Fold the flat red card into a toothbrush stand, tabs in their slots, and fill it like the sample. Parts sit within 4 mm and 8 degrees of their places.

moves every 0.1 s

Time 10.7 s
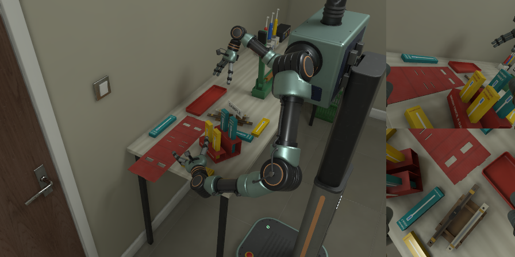C538 R541719637468590471464517592126t500425646i512574647m488574647e620692609 L500734515482507598588456519126t500575645i512426647m488426647e567684426

R501499500t500501500i500499500m500499500 L501499500t500499500i500501500m500501500
R495497497499498502500t500509500i500491500m500491500 L494499503493502500500t500491500i500509500m500509500
R486495494498496504500t500512500i500488500m500488500 L482498507483504501500t500488500i500512500m500512500
R478493491498494506500t500511500i500489500m500489500 L472496507476504503500t500489500i500511500m500511500
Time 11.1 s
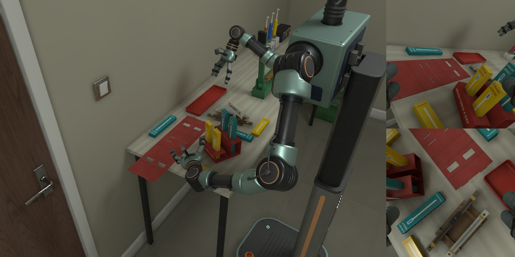C538 R538718636466589469461517591116t500433646i512566647m488566647e618691609 L497734517485518597589459521117t500568646i512434647m488434647e563682425

R474492490498493508500t500508499i500490499m500490499 L468494505475501505500t500491500i500511500m500511500
R473491489497493508500t500507500i500489500m500489500 L468492503476499508500t500493500i500511500m500511500
R473490489497493508500t500506500i500489500m500489500 L470490500478497510500t500494500i500511500m500511500
R473489488498493509500t500506500i500488500m500488500 L472488498480496512500t500494500i500511500m500511500
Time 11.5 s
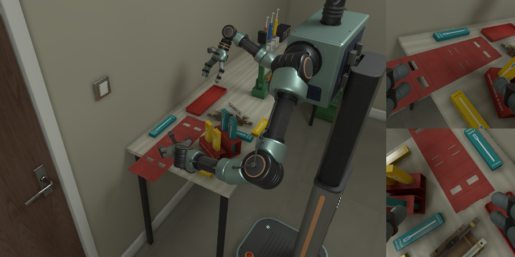C538 R524714631460583461449515585092t500443646i512551647m488551647e610688608 L481732518479551584592481534092t500557646i512448647m488448647e552675422

R473489487498493509500t500507500i500489500m500489500 L473486496482494514500t500494500i500511500m500511500
R471489487498492509500t500508500i500489500m500489500 L473485494483493516500t500493500i500511500m500511500
R470489487498493510500t500508500i500488500m500488500 L474484491485493516500t500492500i500511500m500511500
R470488486498493510500t500508500i500490500m500490500 L474483489487492517500t500491500i500512500m500512500
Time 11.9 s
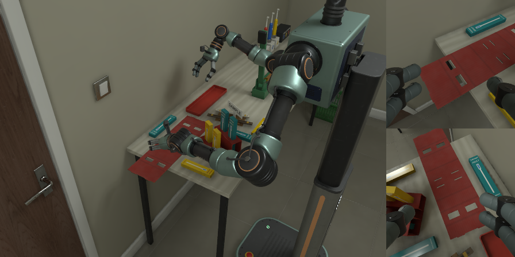C538 R511710625454576454438510578069t500452646i512538647m488538647e603683607 L469726514459562567589511544071t500549646i512461647m488461647e547669420

R471488485499493510500t500509500i500495500m500495500 L475482488489491518500t500491500i500512500m500512500
R471487485499494510500t500509500i500496500m500496500 L477482487490491519500t500491500i500511500m500511500
R472487485499495510500t500510500i500498500m500498500 L477481485492491519500t500491500i500506500m500506500
R472486484499495510500t500503499i500495499m500495499 L477479483494491520500t500489500i500504500m500504500
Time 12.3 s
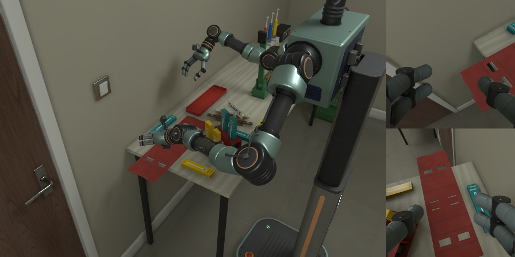C538 R498705618448568448431502572054t500462646i512534647m488534647e595677606 L457718508436555553576539551049t500538646i512472647m488472647e545666419

R473488485500495509500t500502500i500499500m500499500 L478478483496492520500t500488500
R473487485501495509500t500505499i500496499m500496499 L477478482498493520500t500494499i500506499m500506499
R474486485501496510500t500502500i500501500m500501500 L476477481499496521500t500497500i500501500m500501500
R477488485500497509500t500502500 L478479484500500518500t500498500
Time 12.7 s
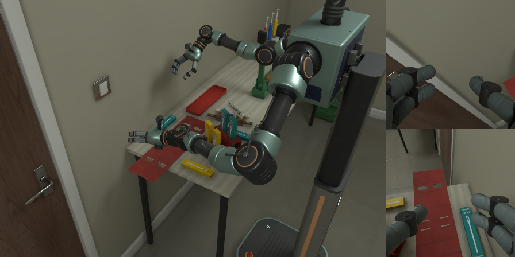C538 R485700612443561445426492567049t500465645i512531646m488531646e589670605 L446709501419535546558560555038t500530646i512475647m488475647e545664418

R480489487500497508500 L479482487500504514500t500498500i500498500m500498500
R488492492 L487489493500504508500
R497496497501500502500
R502498500i500501500m500501500 L502497499
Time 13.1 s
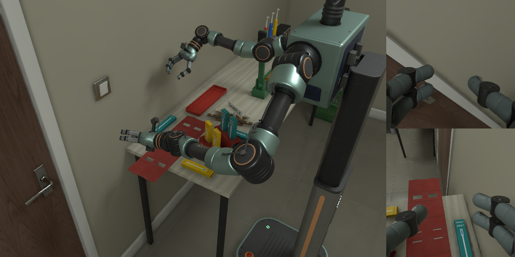C538 R480697608441558444425487565050t500465645i512532646m488532646e585666604 L441706499418528550554565553038t500528646i512474647m488474647e543662417

R504499501500500500500
hold
R502499500
hold
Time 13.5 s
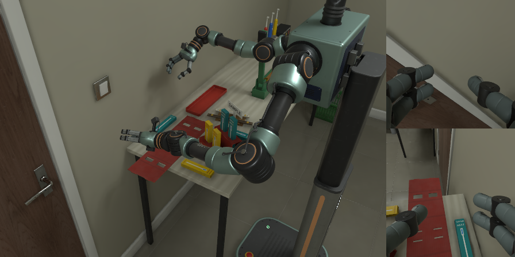C538 R481697609441558444425488565051t500465645i512533646m488533646e585666604 L441705498418528550554566553038t500528646i512473647m488473647e543662417

hold
R503498500
R504497500 L504497499
hold
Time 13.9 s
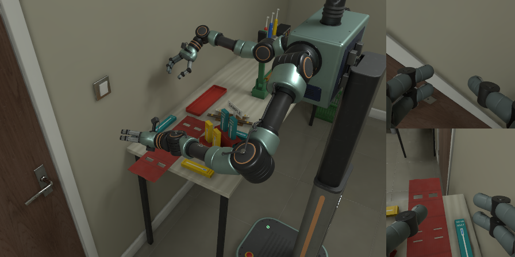C538 R481697609441558444425488565051t500465645i512533646m488533646e586666604 L441705498418528549554566553038t500528646i512473647m488473647e543661417

hold
hold
hold
B500499501
B500493507
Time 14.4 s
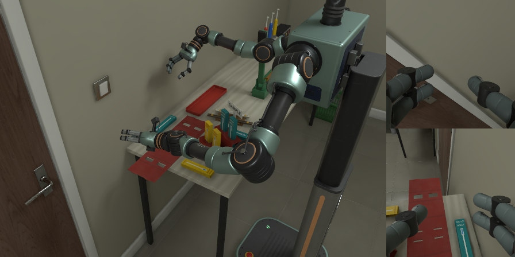C538 R481697608441558443425488565051t500465645i512533646m488533646e586666604 L441705498417528549554566553038t500528646i512473647m488473647e543661417

B499482520
B498468534
B498456547
B498446556
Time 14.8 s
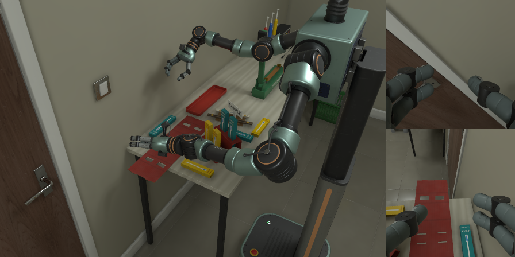C538 R480697603448558437418488556051t500465645i512533646m488533646e586667609 L453705489413528540548565559038t500528646i512473647m488473647e560661419

B499440563
B499436568
B500436569
B499439566
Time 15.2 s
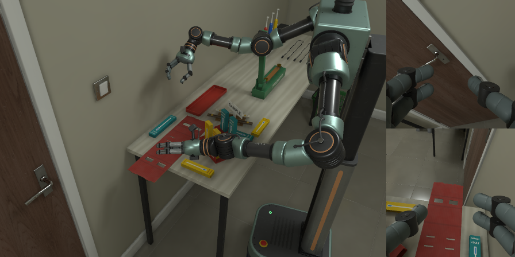C538 R482697595461558428409488539051t500465645i512533646m488533646e583666621 L478705478406528522535566567038t500528646i512473647m488473647e595661429

B499445560
B499453550
B499464539
B499477525
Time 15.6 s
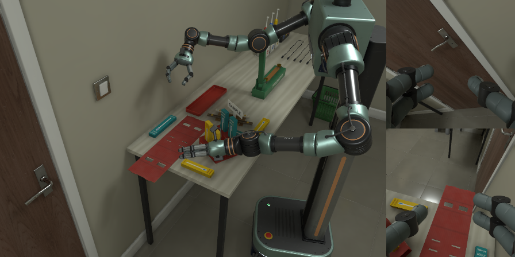C538 R484697590472558423404488526051t500465645i512533646m488533646e580666630 L496705473404527509525566571038t500528646i512473647m488473647e621661442

B499490512
hold
hold
hold
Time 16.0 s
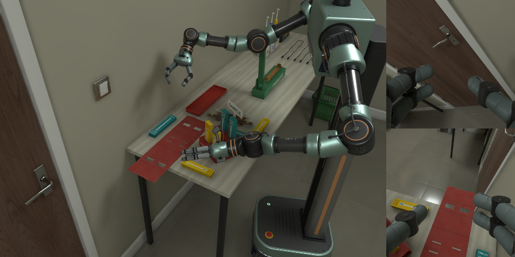C538 R483697587473558423404488525051t500465645i512533646m488533646e579666630 L497706471404528508525565571038t500528646i512473647m488473647e624661444

L503497501
hold
hold
hold
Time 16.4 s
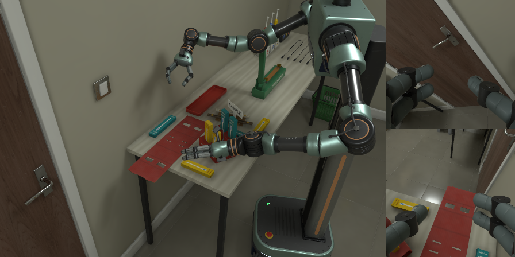C538 R484697589472558423404488525051t500465645i512533646m488533646e580666630 L497705472404528508525566571038t500528646i512473647m488473647e624661444

hold
hold
hold
R502499501
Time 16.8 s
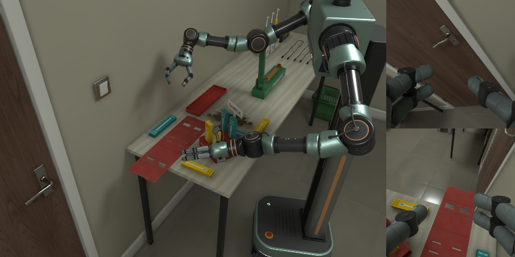C538 R483697588472558423404488525051t500465645i512533646m488533646e580666630 L497705471404528508525566571038t500528646i512473647m488473647e624661444

R502502503e499501501 L503501502e500505501
R502506503e499506501 L503505502e500509501
R502510501e499510500 L502510501e500513500
R502514500e499514500 L502514500e499516500
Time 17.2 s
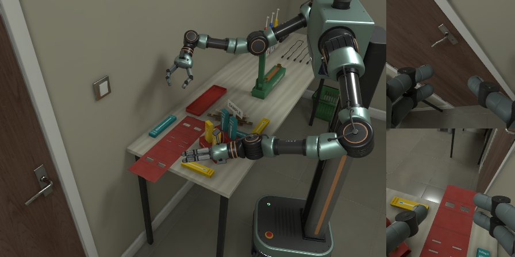C538 R484700588472558423404488525051t500465645i512533646m488533646e580669630 L497708472404528508525566571038t500528646i512473647m488473647e625664444

R502518500e499518500 L502518499e500520500
R502522501e499519501 L502521500e500525502
R502524501e499519501 L502524500e502530504
R502525502e499519501 L502524501e502530505
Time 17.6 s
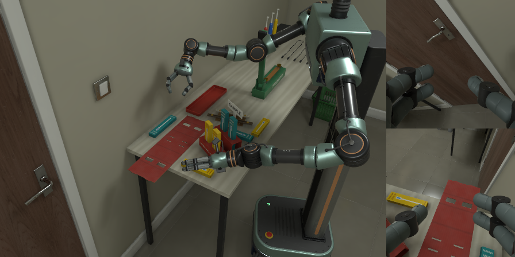C538 R484710588472558423404488525051t500465645i512533646m488533646e580678630 L497718472404528508525566571038t500528646i512473647m488473647e625674445

R502522501e499518501 L502520501e500525502
R502520501e498518500 L502519500e500522501
R502519500e498518500 L502519500e500521500
R502518501e498519500 L502518500e499520500
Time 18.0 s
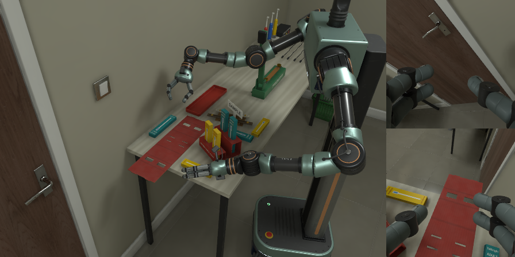C538 R484720588473558423404488525051t500465645i512533646m488533646e580687631 L497728472404528508525566571038t500528646i512473647m488473647e625684445

R502518501e499519500 L502518500e499521500
R501518501e498518500 L502518500e499520500
R502520501e498519500 L502520500e500523501
R502519501e499519500 L502518501e500521500
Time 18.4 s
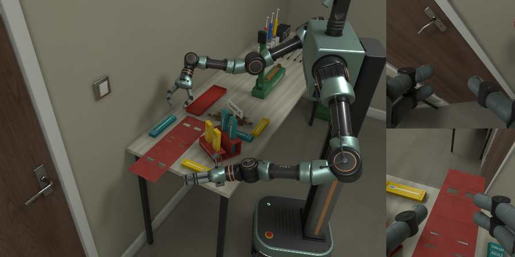C538 R484729588472558423404488525051t500465645i512533646m488533646e580696631 L497737472404528508525566571038t500528646i512473647m488473647e625693445

R502521501e499519500 L502520501e500523501
R501520501e498519500 L502519500e500522500
R501520501e499519500 L502520500e500523501
R502519501e499519500 L502519500e500522500
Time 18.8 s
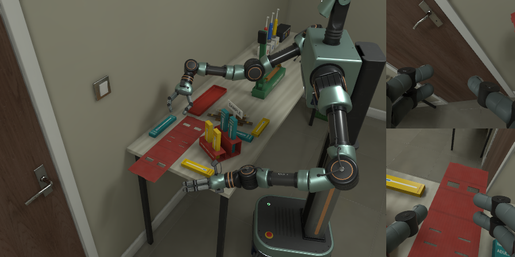C538 R483738588472558423404488525051t500465645i512533646m488533646e580705631 L497746472404528508525566571038t500528646i512473647m488473647e625702445

R502519501e499519500 L502519500e500521500
R502519501e499519500 L502519500e500522500
R502520501e499519500 L503520501e500522500
R502520501e499519500 L502519501e500522501
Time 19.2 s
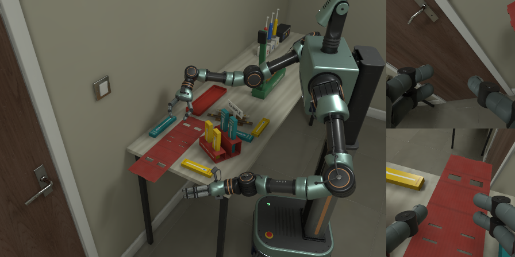C538 R484746588473558423404488525051t500465645i512533646m488533646e580714631 L497754472404528508525566571038t500528646i512473647m488473647e625711445

R501520501e499518500 L502519500e500522501
R501519501e499518500 L502518500e500521500
R502518501e499519500 L502518500e499521500
R502518500e499519500 L502518500e499521500
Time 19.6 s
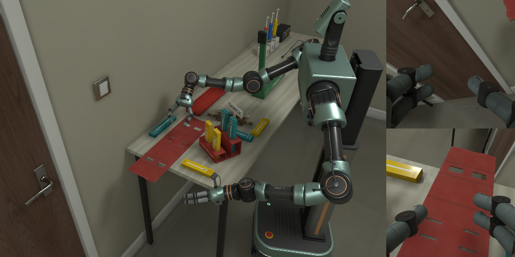C538 R484755588472558423404488525051t500465645i512533646m488533646e580722631 L497763472404528508525566571038t500528646i512473647m488473647e625719445

R502520500e499519500 L502520500e500522501
R501520500e499518500 L502519501e500522501
R501520501e499518501 L502519501e500522501
R502520501e499519500 L502519500e500522500
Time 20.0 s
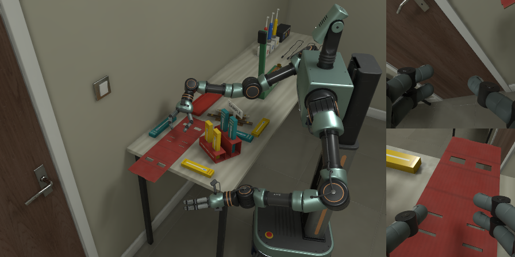C538 R484765588472558423404488525051t500465645i512533646m488533646e580731631 L497773472404528508525566571038t500528646i512473647m488473647e625728445

R502518501e499519500 L502518500e499521500
R502517501e499519500 L502517500e499519499
R501514501e499518500 L502514500e498515497
R501512501e499516500 L502511500e497511496
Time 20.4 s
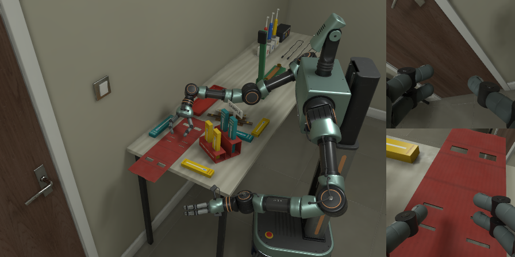C538 R484772588472558423404488525051t500465645i512533646m488533646e580740631 L497780472404528508524566571038t500528646i512473647m488473647e625736444

R501507501e499510500 L501507500e498508498
R502503500 L502503501
hold
hold
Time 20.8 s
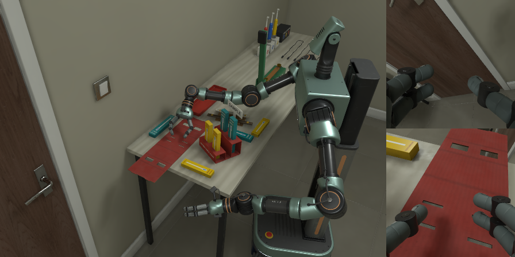C538 R484774588472558423404488525051t500465645i512533646m488533646e580743630 L497782472404528508525566571038t500528646i512473647m488473647e624738444

L502499500
hold
hold
L497499507501507501500
L491499516503516502500
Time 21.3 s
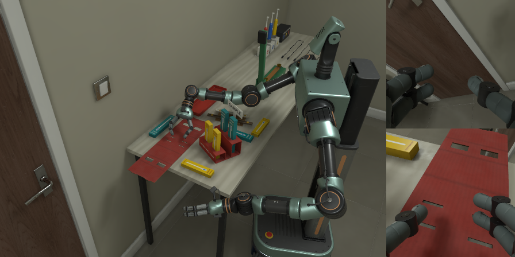C538 R484774588472558423404488525051t500465645i512533646m488533646e580743630 L497782473404527512527565571038t500528646i512473647m488473647e624739444

L488498521505521502500
L489495525506525503500
L490493528499525505500
L490493530489522508500
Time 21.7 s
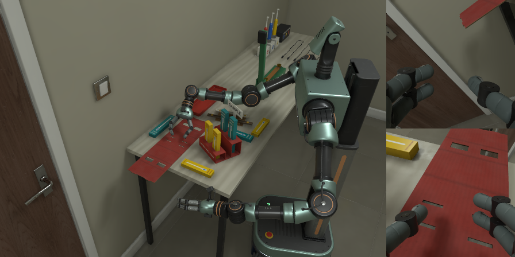C538 R484774588472558423404488525051t500465645i512533646m488533646e580743630 L491780484413521544546564561038t500528646i512473647m488473647e619748450

L489497531482518508500
L486500530478512508500
L484501529475508508500
L484502529475505508500
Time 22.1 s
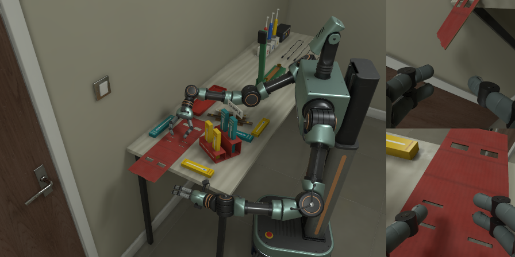C538 R484774588472558423404488525051t500465645i512533646m488533646e580743630 L485781497420527553547584528038t500528646i512473647m488473647e611757460

L483503529476502508500
L481504529476500508500
L480505530477499506500
L479506531478497505500
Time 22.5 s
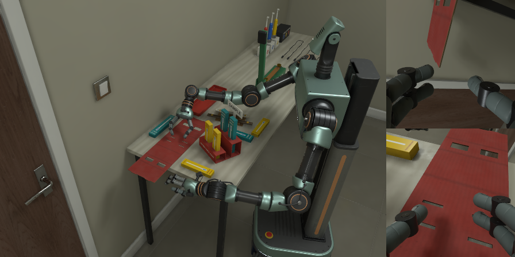C538 R484774588472558423404488525051t500465645i512533646m488533646e580743630 L477783509417535544538593497038t500528646i512473647m488473647e604767474

L478507532480496504500
L481507528484495503500
L490503517491497501500
L498500506
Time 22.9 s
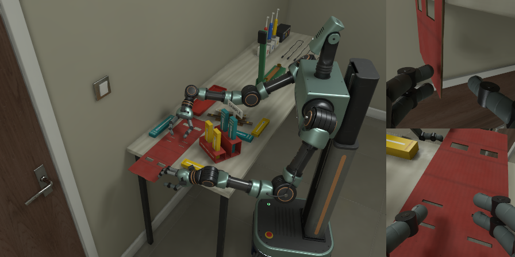C538 R484774588472558423404488525051t500465645i512533646m488533646e580743630 L468786520414540531534591479038t500528646i512473647m488473647e598772492

hold
hold
hold
hold
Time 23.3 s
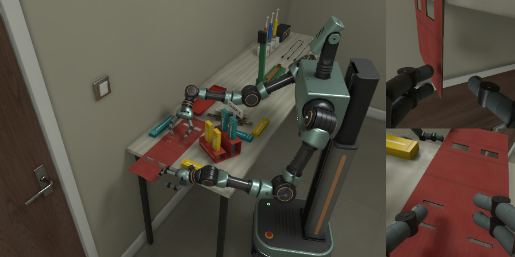C538 R484774588472558423404488525051t500465645i512533646m488533646e580743630 L469786520414540531534591478038t500528646i512473647m488473647e598772492

L500500501
hold
hold
L500498502t500499500i500501500m500501500
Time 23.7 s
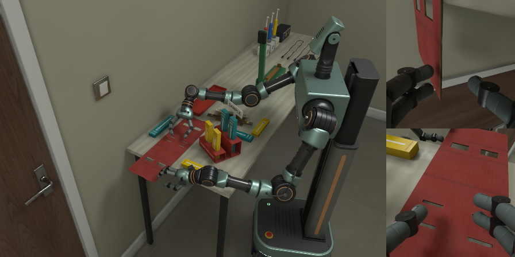C538 R484774588472558423404488525051t500465645i512533646m488533646e580743630 L468786520414540531535591478038t500528646i512473647m488473647e597772493

L496495504500500501500t500495500i500505500m500505500
L491492507
L488493509t500495500i500505500m500505500
L487496510t500495500i500505500m500505500
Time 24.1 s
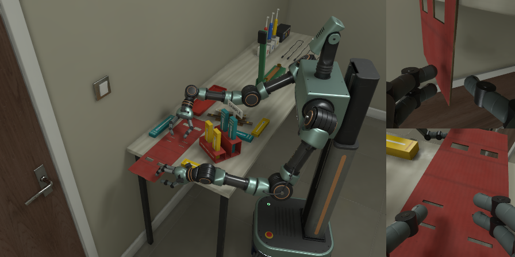C538 R484774588472558423404488525051t500465645i512533646m488533646e580743630 L465784522413539531534592478029t500523646i512478647m488478647e594772496

L490498508t500495500i500505500m500505500
L494499506t500495500i500505500m500505500
L497499503t500495500i500505500m500505500
Lt500495500i500505500m500505500
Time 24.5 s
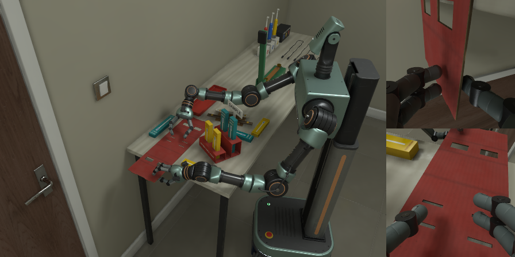C538 R484774588472558423404488525051t500465645i512533646m488533646e580743630 L461785525413539531534591478018t500518646i512483647m488483647e591771499

Lt500495500i500505500m500505500
Lt500495500i500505500m500505500
Lt500495500i500505500m500505500
Lt500495500i500505500m500505500
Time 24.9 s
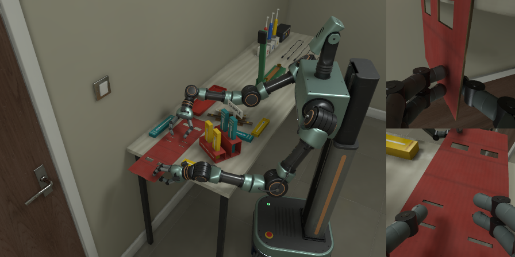C538 R484774588472558423404488525051t500465645i512533646m488533646e580743630 L461784525413539531534592478006t500512646i512489647m488489647e591771499

Lt500494500i500505500m500505500
Lt500500499i500501500m500505500
L501498500t500494497i500505498m500504498
R501500501 L497499497499501500500t500485492i500512494m500510495
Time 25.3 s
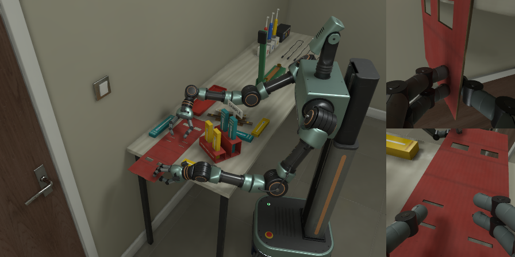C538 R484774588472558423404488525051t500465645i512533646m488533646e580743630 L461784525413539531534592478002t500511646i512491647m488493647e591771499

R501501501 L492500494499503500500t500476487i500518491m500515492
R501503502 L488500491500504500500t500476486i500519490m500516491
R501505502 L485501488500505500500i500518491m500516492
R500507502 L481502486500506500500
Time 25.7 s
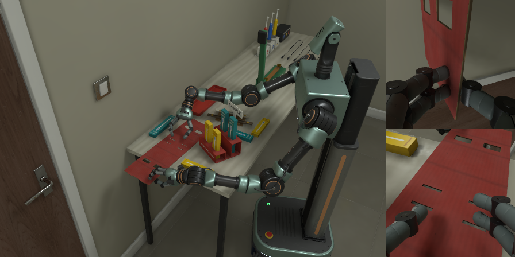C538 R483776589472558423404488525051t500465645i512533646m488533646e580743631 L456785521415539535532592476000t500509645i512492646m488494646e585767497

R500508502 L479502485499507500500
R501510502 L486501489
R502512501
R502510500
